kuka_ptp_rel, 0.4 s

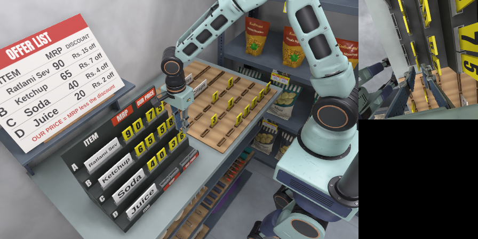R joints -1 29 29 108 -18 48 -52, 455 185 158, 0 -1 -100, 100 2 0, 20. Torso joints 432. Base. Camera -25 639 847, 52 -48 -70, -75 -66 -10

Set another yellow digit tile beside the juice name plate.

PTP_REL {A1 10.55, A2 -6.66, A3 0.48, A4 7.53, A5 3.23, A6 -1.88, A7 -10.73}
